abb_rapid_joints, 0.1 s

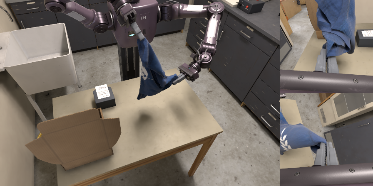R joints 153 45 -106 103 -66 18 72, 538 -124 1348, 71 31 -63, 69 -19 70, 2. L joints 106 56 -123 101 3 35 71, 556 61 1051, 18 -93 -30, -97 -13 -20, 3. Torso joints 703. Base. Camera 1176 -356 1759, -63 23 -74, 33 94 0
T_ROB_R: MoveAbsJ [153.3,45.0,-105.7,102.9,-66.5,18.0,72.2], vmax, fine, tool0;
T_ROB_R: g_MoveTo 2.3;
T_ROB_L: MoveAbsJ [105.6,55.9,-123.1,100.8,3.1,35.2,71.3], vmax, fine, tool0;
T_ROB_L: g_MoveTo 2.6;
Set_torso [702.8];
Set_base [0.0,0.0,0.0];

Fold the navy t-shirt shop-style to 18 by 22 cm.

T_ROB_R: MoveAbsJ [150.0,51.5,-104.4,105.4,-64.3,19.4,71.6], vmax, fine, tool0;
T_ROB_R: g_MoveTo 1.3;
T_ROB_L: MoveAbsJ [114.3,57.2,-125.3,103.0,-5.6,35.0,68.9], vmax, fine, tool0;
T_ROB_L: g_MoveTo 0.0;
Set_base [-0.1,-0.2,0.0];
